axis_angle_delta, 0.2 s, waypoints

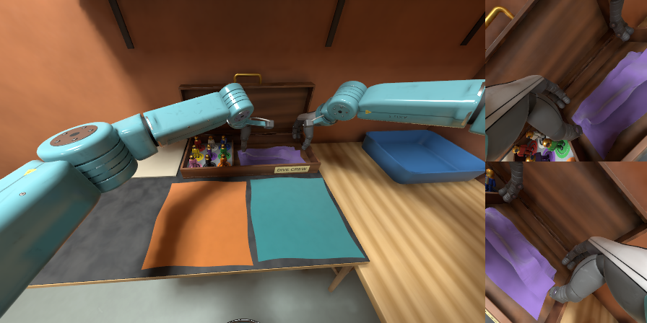R 661 -241 78, 4 1 -100, 99 15 4, 50, tips 15 14 124, 21 79 125, 4 80 125. L 659 -35 78, 4 -1 -100, -99 13 -4, 49, tips 15 -15 124, 21 -79 125, 4 -79 125. Base. Head -3 43. Camera 184 -4 427, 73 -4 -68, -5 -100 0

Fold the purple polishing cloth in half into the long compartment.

right position: -0.2 0.1 -0.9; rotation: 0.02 0.45 -0.89 1.1; gripper: 4.6; thumb: 0.0 0.1 0.0; index: 0.0 -0.1 0.0; middle: 0.0 -0.1 0.0
left position: 0.5 0.4 -0.6; rotation: 0.00 0.00 1.00 2.5; gripper: 4.1; thumb: 0.0 -0.8 -0.1; index: 0.0 0.5 -0.1; middle: 0.0 0.2 -0.1
base: 0.0 0.0 0.0
head: 0.0 -0.1
